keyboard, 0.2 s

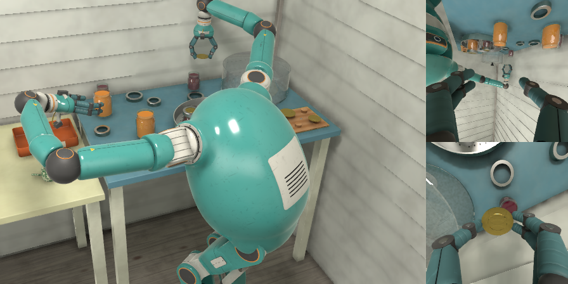R -4 883 2043, -1 100 0, -100 -1 2, 50, tips 0 -34 145, 12 33 147, -12 33 147. L -374 810 1433, 62 35 70, -75 1 66, 77, tips 0 48 146, 12 -47 147, -12 -46 146. Base. Camera 1058, 3 55 83, 100 -5 0

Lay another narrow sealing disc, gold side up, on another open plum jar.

R> a17 f27 w4 x3
